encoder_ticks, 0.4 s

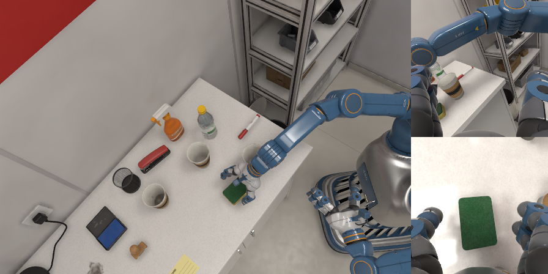R joints -5 62 39 48 116 -53 -81, 731 24 1001, 60 20 -78, 46 -88 13, 92, tips 0 -58 116, 15 56 118, -15 56 118. L joints -2 14 -20 109 69 88 -55, 432 117 1129, 11 -99 -7, -94 -8 -32, 115, tips 0 72 116, 15 -71 117, -15 -71 117. Torso joints 70. Camera 685 332 2076, 12 -44 -89, -98 8 -17
1990,2751,2494,2594,3363,1441,1128,92,0,-58,116,15,56,118,-15,56,118,2020,2203,1821,3285,2828,3047,1426,115,0,72,116,15,-71,117,-15,-71,117,70

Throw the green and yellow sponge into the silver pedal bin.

1976,2841,2495,2489,3368,1419,1073,92,0,-58,116,15,56,118,-15,57,118,2020,2202,1821,3285,2828,3047,1426,115,0,72,116,15,-71,117,-15,-71,117,70
